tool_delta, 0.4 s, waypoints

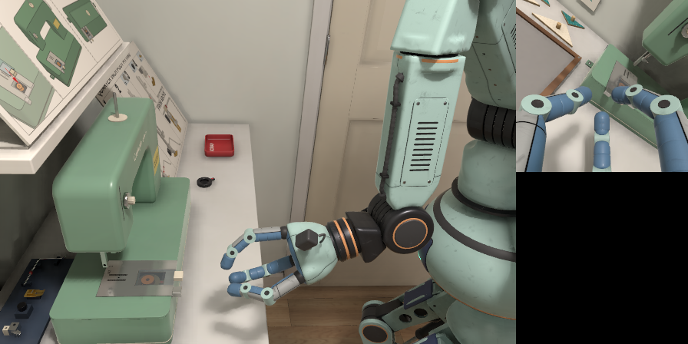R -13 443 435, -93 35 -14, -18 -10 98, 26, tips 0 -21 147, 18 10 146, -18 10 146. Base. Camera 576, 2 52 86, 100 -5 0

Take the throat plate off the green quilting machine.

R485516530489508516500t500500499i500500500m500500500 B500500500
